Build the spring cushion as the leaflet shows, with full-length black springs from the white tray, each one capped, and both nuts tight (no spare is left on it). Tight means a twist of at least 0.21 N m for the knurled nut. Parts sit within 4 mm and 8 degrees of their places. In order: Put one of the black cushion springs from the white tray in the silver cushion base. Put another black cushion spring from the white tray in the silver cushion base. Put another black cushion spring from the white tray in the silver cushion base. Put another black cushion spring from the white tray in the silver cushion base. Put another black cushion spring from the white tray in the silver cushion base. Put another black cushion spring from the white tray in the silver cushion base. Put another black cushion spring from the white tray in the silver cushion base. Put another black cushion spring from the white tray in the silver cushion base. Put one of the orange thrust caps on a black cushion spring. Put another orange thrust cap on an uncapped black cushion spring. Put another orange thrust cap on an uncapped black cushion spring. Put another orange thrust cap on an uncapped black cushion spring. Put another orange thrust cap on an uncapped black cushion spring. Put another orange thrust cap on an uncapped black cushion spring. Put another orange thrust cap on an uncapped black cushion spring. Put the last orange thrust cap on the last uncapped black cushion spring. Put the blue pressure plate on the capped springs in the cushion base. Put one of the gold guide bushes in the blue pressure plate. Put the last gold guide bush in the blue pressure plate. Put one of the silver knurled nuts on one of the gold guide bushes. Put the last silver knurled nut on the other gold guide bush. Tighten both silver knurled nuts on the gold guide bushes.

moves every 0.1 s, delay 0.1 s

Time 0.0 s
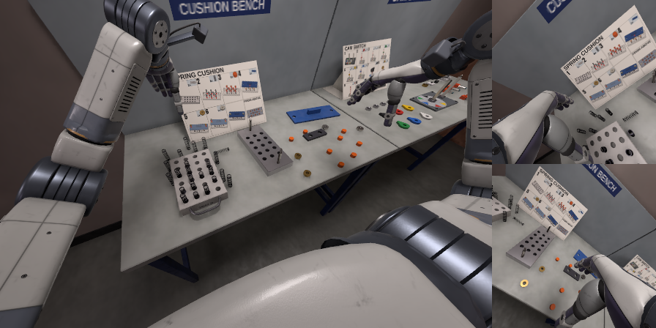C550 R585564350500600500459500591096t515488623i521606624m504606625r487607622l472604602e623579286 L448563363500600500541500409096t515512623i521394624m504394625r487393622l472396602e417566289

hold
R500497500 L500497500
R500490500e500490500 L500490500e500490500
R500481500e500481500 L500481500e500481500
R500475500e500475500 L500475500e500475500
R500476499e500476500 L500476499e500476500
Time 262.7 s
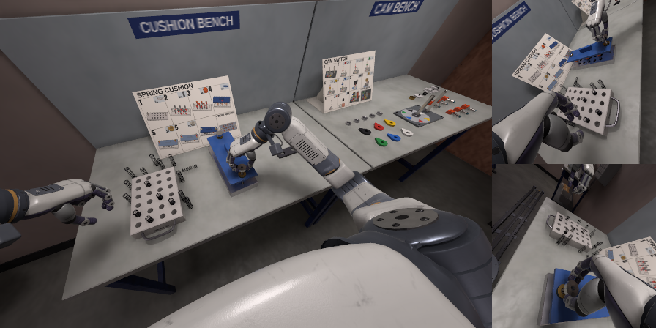C550 R495615341500600500400500497025t515526624i523565625m506566625r490543556l478542551e581608312 L406599292500600500464500407025t515473624i524433625m506433626r490460566l479461559e362564197

R500501497506500498500
R499501496508500498500
R499502498
R500502499
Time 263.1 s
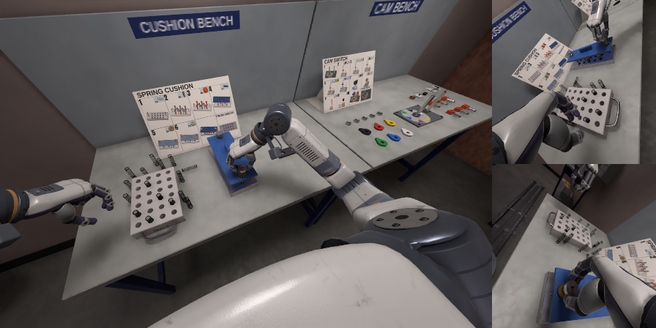C550 R495615340502600507400502497025t515526625i523565625m506566625r490543556l478542551e581608311 L406599292500600500464500407025t515473624i524433625m506433626r490460566l479461559e362564197

R501504500
R500505500
R500505500
R500505500i500496499
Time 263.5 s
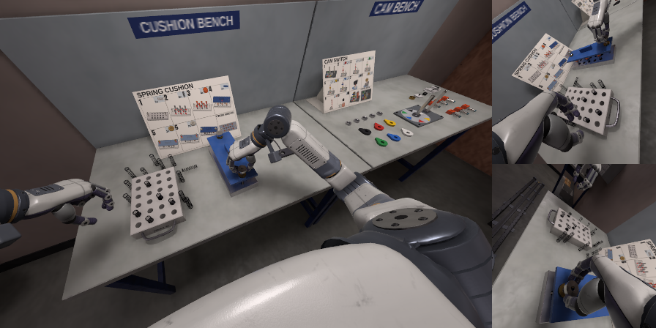C550 R495617341502600508400502497025t515526625i523565625m506566625r490543556l478542551e582609311 L406599292500600500464500407025t515473624i524433625m506433626r490460566l479461559e362564196

R500505500
R500505500
R500505500
R500504500
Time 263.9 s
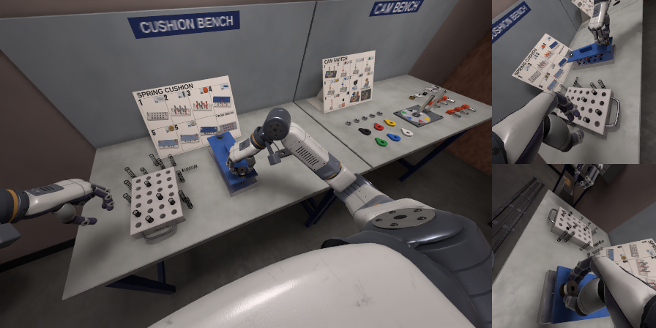C550 R495618340502600508400502497025t515526625i524565625m506566625r490543556l478542551e582609310 L406599292500600500464500407025t515473624i524433625m506433626r490460566l479461559e362564196

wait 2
Rt500511498i499497500m499494498
R500499500t500504499i500499500m500498499
Rt500499500i500501500m500501500
Rt500497500i500503500m500503500
Rt500495500i500505500m500505500
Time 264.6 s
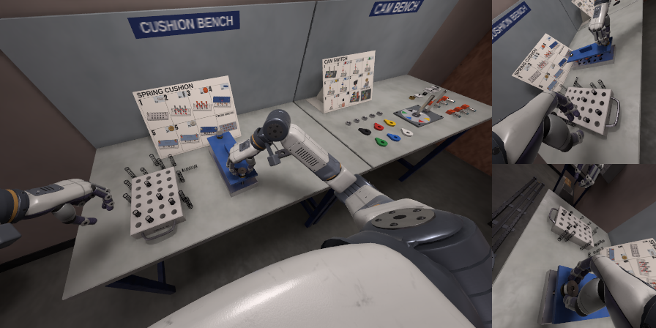C550 R495619340502600508400502497028t515524625i524566625m506567625r490543556l478542551e582609310 L406599292500600500464500407025t515473624i524433625m506433626r490460566l479461559e362564197

Rt500494500i500507500m500506500r500498504l501498504
Rt500496500i500505500l500499503
Rt500499500r500498507l501498506
R500493500r500499504l500499503
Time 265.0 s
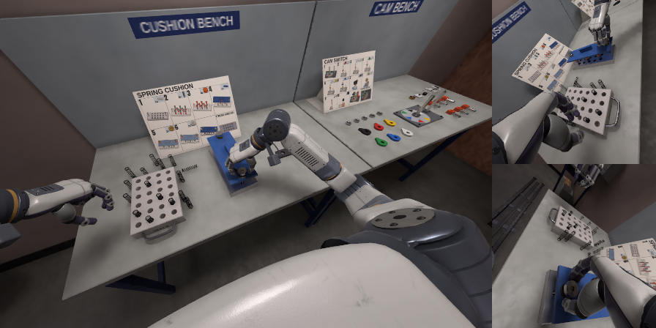C550 R495619341502600508400502497039t515519625i524573625m506573625r490541559l478540554e582609310 L406599292500600500464500407025t515473624i524433625m506433626r490460566l479461559e362564197

R500483500500500501500r500500504l500500503
R500474500r500500502l500500502
R500472500500500502500r500500502
R500478500r500500502
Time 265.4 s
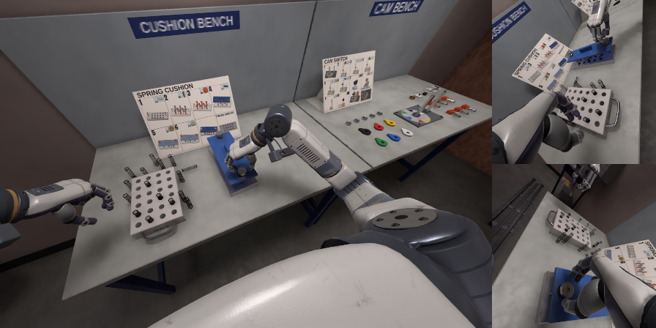C550 R495613340501600508400501497039t515519625i524573625m506574625r490541564l478539558e581607313 L406599292500600500464500407025t515473624i524433625m506433626r490460566l479461559e362564197

Rl501500501
Rr500499501
hold
R500500500
B500500498
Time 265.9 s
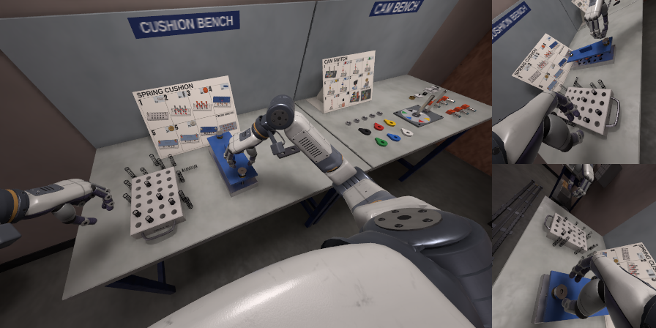C550 R495608340500600508400500497039t515519625i524573625m506574625r490540566l479539559e581606314 L406599292500600500464500407025t515473624i524433625m506433626r490460566l479461559e362564197

B500501490
B500503477
B500506461
B500507448
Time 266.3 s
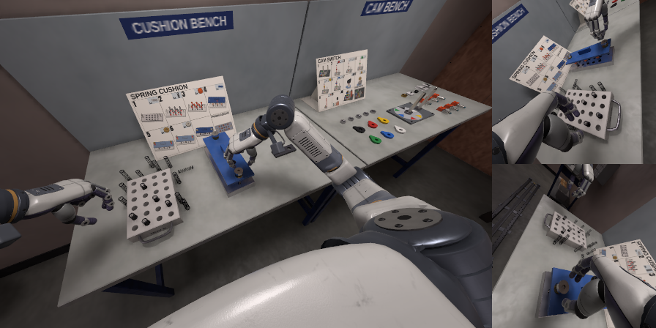C550 R495608340500600508400500497039t515519625i524573625m506574625r490540566l479539559e581606314 L406599292500600500464500407025t515473624i524433625m506433626r490460566l479461559e362564197

B499508437
B499510428
B499511424
B498511423
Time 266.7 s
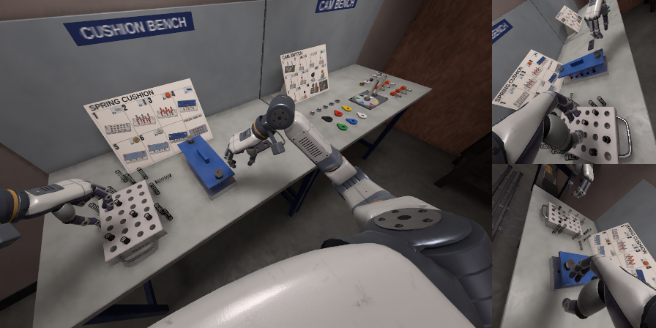C550 R495608340500600508400500497039t515519625i524573625m506574625r490540566l479539559e581606314 L406599292500600500464500407025t515473624i524433625m506433626r490460566l479461559e361564197

B497509426
B498509431
R501500500 B498508439
B497506451
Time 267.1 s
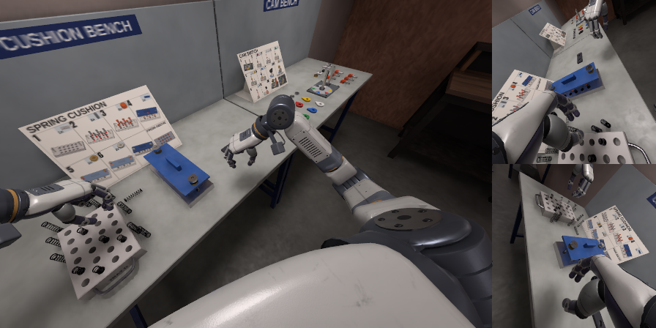C550 R495608340499600508400500497039t515519625i524573625m506574625r490540566l479539559e581606314 L406599292500600500464500407025t515473624i524433625m506433626r490460566l479461559e361564197

B498504464
B499502480
hold
hold
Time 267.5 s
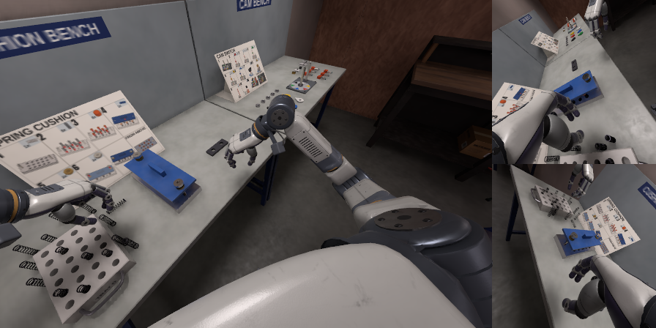C550 R495608341500600508400500497039t515519625i524573625m506574625r490540566l479539559e581606314 L406599292500600500464500407025t515473624i524433625m506433626r490460566l479461559e362564197

hold
hold
hold
R490500498500494500500 L498501508500494500500
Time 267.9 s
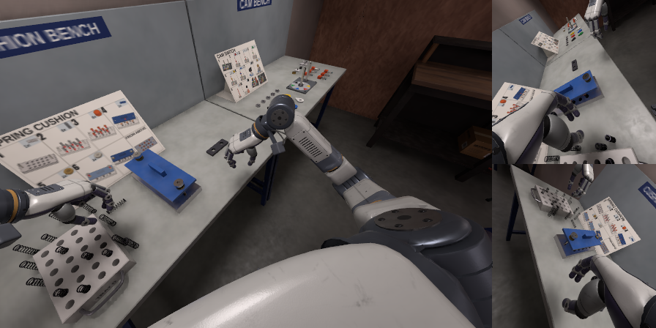C550 R495608341500600508400500497039t515519625i524573625m506574625r490540566l479539559e581606314 L406599292500600500464500407025t515473624i524433625m506433626r490460566l479461559e362564197

R478500495499488500500t500499500i500502500m500502500 L496503517500487500500t500506500i500494500m500494500
R467501493499482500500 L494506525500482500500t500509500i500492500m500492500
R464502493498480500500 L492507528500480500500
R462502492498479500500 L493506530500478500500t500504500
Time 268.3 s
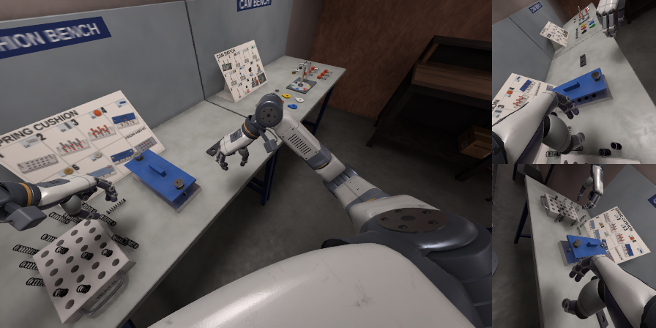C550 R485609338499600506403500477042t515519625i524575625m506576625r490540566l479539559e571606319 L404601300500600500483500401040t515481624i524426625m506426626r490460566l479461559e362568204

R463501492498479499500 L494505529500478501500
R463501491499479499500 L494505529500478501500
R463502492499479500500 L493506529500478501500
R462503491499479500500 L493506529501478500500
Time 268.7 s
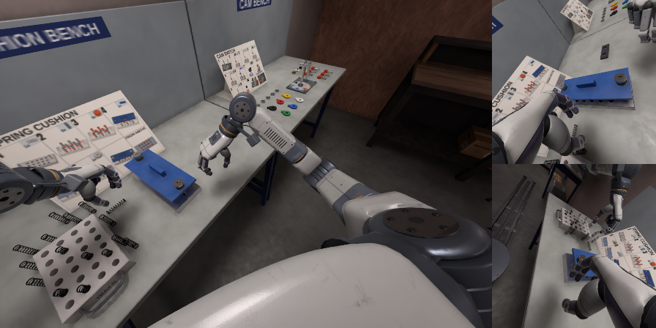C550 R471609335498600504413500451042t515519625i524575625m506576625r490540566l479539559e555604324 L402603311500600499512499401042t515482624i524425625m506425626r490460566l479461559e363574217

R463503492499480500500 L493506529501479500500
R463503492499480499500 L493506529500479501500
R463503492499480499500 L494506529500479501500
R462505492499479499500 L494506529500479501500
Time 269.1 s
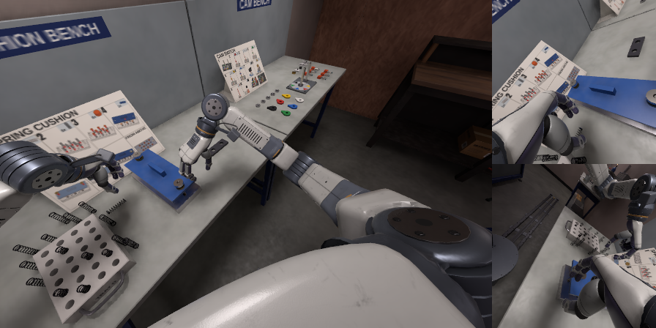C550 R457610332499600502429500430042t515519625i524575625m506576625r490540566l479539559e539600326 L399605322500600500539499408042t515482624i524425625m506425626r490460566l479461559e366578230

R463506491499479499500e461479505 L493506529501479501500
R466507492499481499500e467475507 L493506528500478501500
R471507493499484499500e473475506 L494506528500478500500e515502534
R479509496499489500500e480483503 L494506529500478500500
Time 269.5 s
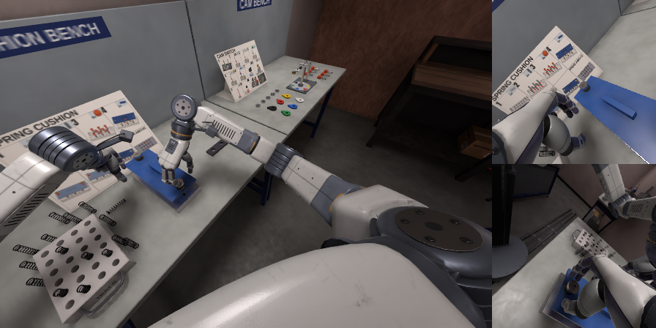C550 R444613329500600500449500414042t515519625i524575625m506576625r490540566l479539559e525591329 L397608333500600500564500423042t515482624i524425625m506425626r490460566l479461559e372580243

R487509498500493500500e488489501 L493506529500479501500
R494506499e495495501 L493506529500479501500
R498502499 L494506529500479501500
R500500499500500501500 L494507529501479501500
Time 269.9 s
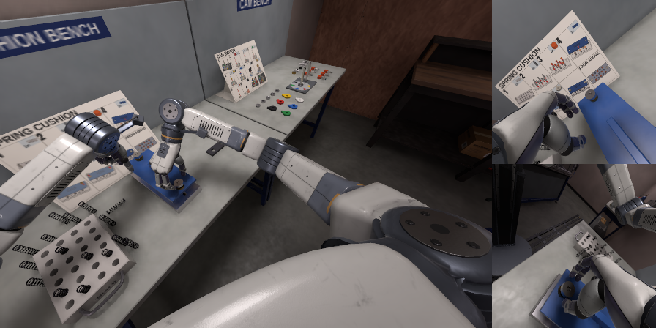C550 R440615328501600500455500411042t515519625i524575625m506576625r490540566l479539559e522588329 L394610344500600499583499444042t515482624i524425625m506425626r490460566l479461559e379581256

R500500500 L494506529501478501500
L493507529500478500500
L493506529500479500500
L494507526500481500500
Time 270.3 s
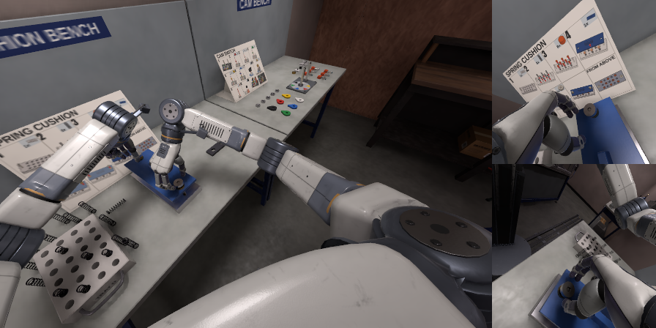C550 R440615328500600500455500411042t515519625i524575625m506576625r490540566l479539559e522589329 L391613355501600499595499469042t515482624i524425625m506425626r490460566l479461559e390580269

L495506523501483501500
L496505517501487501500
L497504511501491501500
L499503505
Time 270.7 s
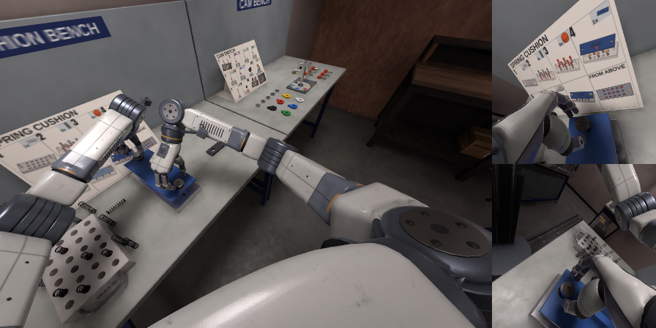C550 R440615328500600500454500411042t515519625i524575625m506576625r490540566l479539559e522589329 L390615362500600500599500487042t515482624i524425625m506425626r490460566l479461559e399577277

L499501502
hold
hold
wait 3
R500504500 L500504499
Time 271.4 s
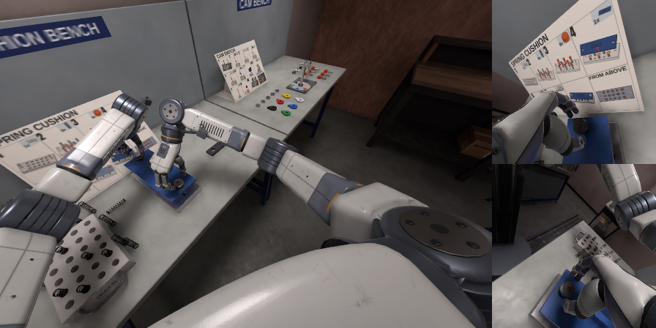C550 R440615328500600500454500411042t515519625i524575625m506576625r490540566l479539559e522589329 L390615362500600500599500488042t515482624i524425625m506425626r490460566l479461559e400577277

R500508500e502498502 L500508499
R500510500e503496503 L500510499
R500508501t500506500i500495500m500494500e503496503 L500508500t500494500i500505500m500506500
R500505500500500500500i500490500m500489500e502498502 L500506500i500510500
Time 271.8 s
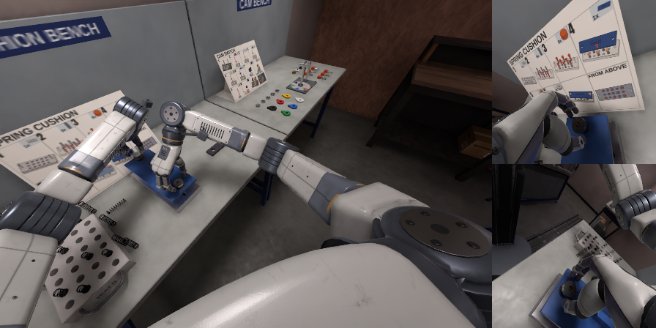C550 R440618328500600500455500411042t515519625i524575625m506576625r490540566l479539559e523588329 L390618362500600500599500488041t515482624i524425625m506425626r490460566l479461559e400579277

R500503500t500506500m500495500 Lt500494500i500504500m500506500
R500501500t500505500i500496500m500495500 Lt500495500i500505500m500505500
Rt500504499m500498499 Lt500496500i500503500
Rt501510497i499497499m500495498r500501498l500500499 Lt500497499i500501500m500502499
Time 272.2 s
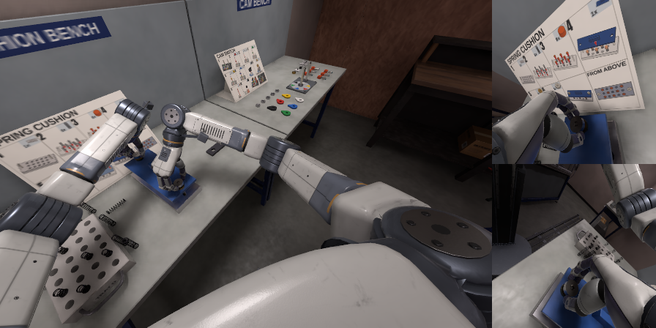C550 R440619328500600500455500411028t515525625i524567625m506567626r490540566l479539559e523588330 L390619362500600500599500488027t515475625i524432625m506433626r490460566l479461559e400579277

R500500500500504500500t501516495i499493498m500493497r500500497l500500497 L500501500500504500500t501491498i499504499m500504498r500500498l500500498
R500500500500522500500t501517495m500492497 L500501500500522500500t501484496i499507498m500506497r500500497e480502485
R500500500500541500500i499492498r500500497l501500497 L500501500499541500500t502484495m500507497l501500497
R500500500500554500500t502516496m499491497r500500497 L500500500500554500500t501483495i499509498m500508497r500500497
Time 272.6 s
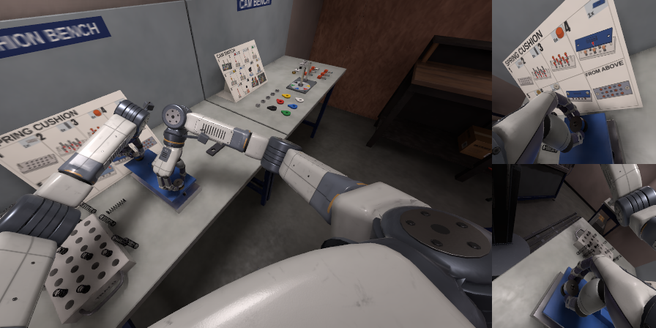C550 R440619328500600500440500420025t515527624i524566625m507567625r491540563l479539556e529591330 L390619362500600500596500472024t515473624i523434625m506434625r490460564l479461557e393580272

R500500500500557500500l500501498 L500500500500557499500r500500497l501499498
R500500500500558500500r500500497l500500498 L500500500500559499500l500500498e468500465
R500500500500555501500 L500500500500556499500r500500497l500500498
R499500500500538501500r500501497l500501498 L500500500501538500500
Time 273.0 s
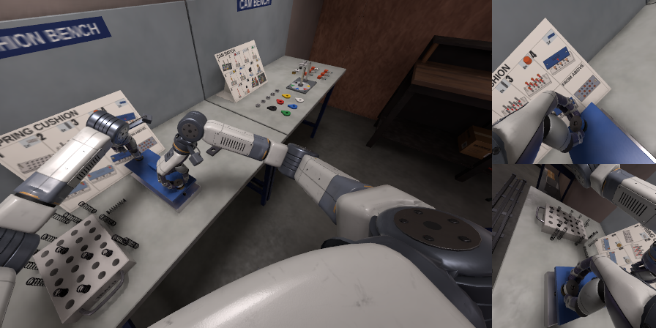C550 R440619328501600500402501480024t514527624i524566625m506566625r491540560l479540554e541597329 L390619362500600499552499415024t516473624i524434625m506434625r490460561l479460555e382580260

Lm500508498r500499497l500499498
L500500500501504499500
Rm500493498r499501499l500501499
Lt500484496r500499499l500499498
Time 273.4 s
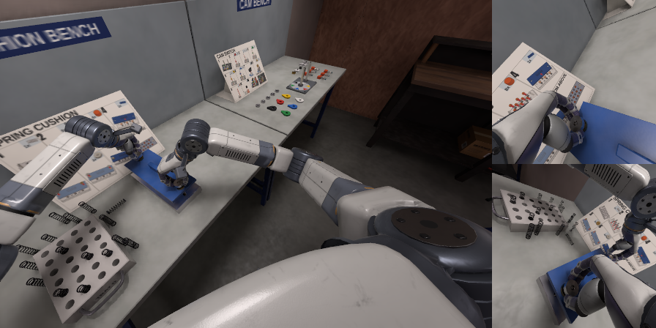C550 R440620328500600500400500504024t514526624i524566625m506566625r491541557l479541552e542598328 L389619362500600500531500405024t516473624i524434625m506434625r490459558l478459552e380581257

L501500500500500500500
R500500500500511500500r500501499
R500500500500531500500 L501500501499502500500t500485496r500499499
R500500500500548500500 L501500501499512500500
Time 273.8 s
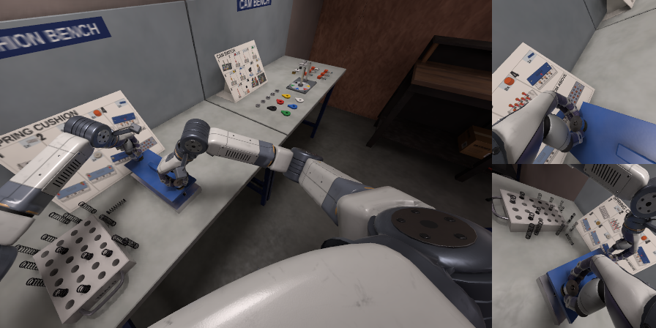C550 R440620328500600500401500512024t515526624i524566625m506566625r490542556l478542551e542599327 L390619362500600501531501405024t515473624i524434625m506434625r490458557l478459551e380580258

R499500500500553500500 L501501501500529500500t500487497i499507498m500507498r500499499e495494497
R499500500500552500500 L500501500500543500500m500506498
R499500500500551499500e466505490 L500500500500550499500t501490498i499505499m500505499
R500500500500548499500e466489499 L500500500500550499500t501491498m500505498
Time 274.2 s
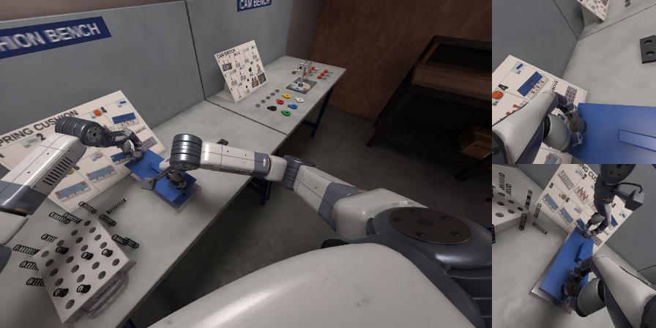C550 R440619328499600500430500571024t514526624i524565625m506566625r490542556l478542551e532603323 L390619363499600500492500400024t514473624i524434625m506434625r490457556l478458551e380578258

R500500500501534499500e476484505 L500500500500550499500t501490497
R500500500501517500500 L500501500500549500500t501488497
L501500500501540500500
L501500500501523500500t501486497i499507498m500507498
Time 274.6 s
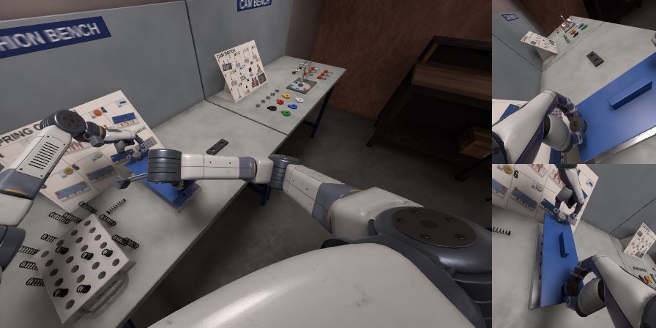C550 R440619328499600500462499592024t514526624i524565625m506566625r490542556l478542551e527600324 L390619362500600499434500425024t515473624i523434626m506434625r490457556l478458551e388574269

Lt501485496i499508498
R500500500500500499500t504516496r500501499 L500500500
Lt501485496i500506498m500506498
hold
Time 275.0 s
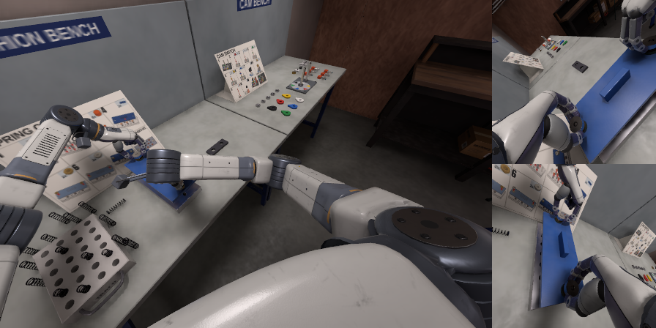C550 R440619328500600500462500592024t514526624i524565625m506566625r490543556l478542551e526599324 L390619362501600500425501434024t515474624i523434625m506435625r490457556l478458551e389573271

Rt503512497i499495499m500494498 Lt501490498i499505499m500504499
Rt501504499i500498499m500498499e501496503 Lt500496500i499501500m500501500
R500500501500499500500t500499500i500501500m500501500 Lt500501500i499499500m500499500
Rt500497500i500503500m500503500e502491506 L500500500500499500500t500503500i500497500m500497500
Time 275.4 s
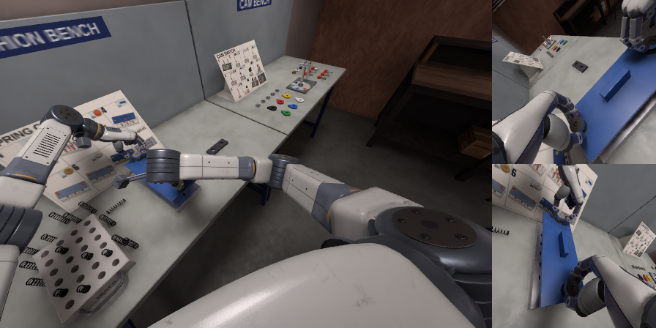C550 R440619328500600500461500592026t514525624i524566625m506566625r490543556l478542551e527598325 L390619362500600500425500434026t514475625i523434625m506434625r490457556l478458551e389573271

R500500500500496500500t500496500i500505500m500505500e505490508 L499500500500496500500t500505500i500495500m500495500
R500500500500482500500e517489511 L499500500500481500500t501505500i500494500m500493500r500500503l500501503
R500501500499466500500 L499501500500465501500t501502500m500495500r500501504
R501500500499455500500i500501500m500502500r500498504l501498502e535496509 L501501499500454500500m500498500r500502507l501502506
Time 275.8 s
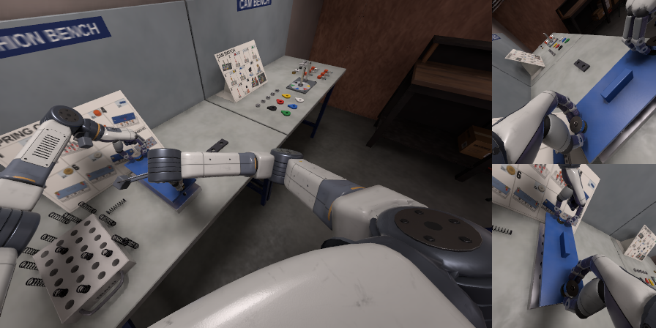C550 R440620328500600500449500586034t514522624i524571625m506571625r490543556l478542551e532595328 L389619362500600500435500424037t515480625i523428625m506428625r490458558l478459552e385576265

R501499500500451500500t501499500i499501500r500499503l501497503 L502500499500451500500r500501504l501501503e485518474
R501499500500449501500r500498507l500498505 L502500500500449500500r500500504e499527484
R500499501500447501500i500501500r500499504 L501500501501447500500r500500502l500500502
R500500501499445501500l500499503 L499500501501444500500e511518503
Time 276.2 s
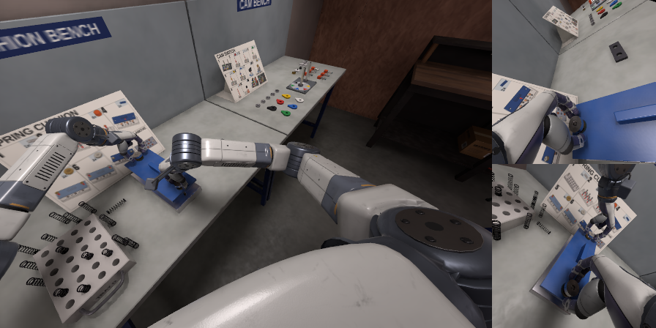C550 R440620328501600500408501539036t515521624i524572625m506573625r490541561l479539555e543591332 L390619362500600499494499400037t515480625i523427625m506427625r490459563l479460556e382584258

R500499501499444501500r500500502l500500502 L499499501501444500500r500500502
R500499501499444501500t500505500i500497500m500495500r500500504l500500503e490491503 L500500501500444500500t500494500i500505500m501505500r500501502l500500502
R500499501499444501500 L500500501499443500500
R499500500499445500500i500497500m500495500 L500500501499443501500t500495500i500505500m500505500
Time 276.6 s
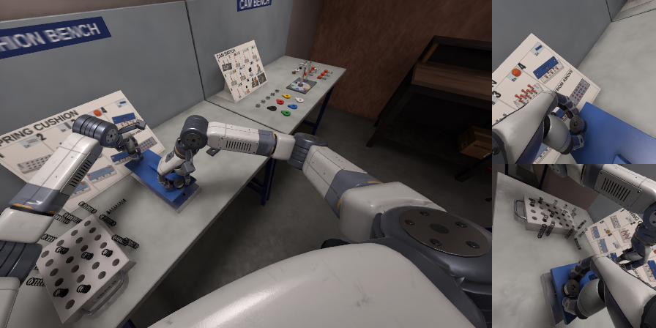C550 R440620329501600501405501468032t515523624i524571625m506570625r490540565l478539559e540587334 L390619363501600501561500421032t515477625i523429625m506430626r490460566l478461559e389587264

R499500500499444500500t500504500i500497500m500496500 L500500500499443501500t500499500i501500500m500501500
R499499500500465501500i500497500m501500500 L500500500499465501500t501494499i500501500m500502499r500500499
R500500500500504501500t500499500i500497501 L500500500499504500500t501488497i500504499m500505498r500500497l501500498e497498499
R501500500501538500500t500503499i499500500m500498499 L500500499499537500500t502483495i499507498m499508497e473503476
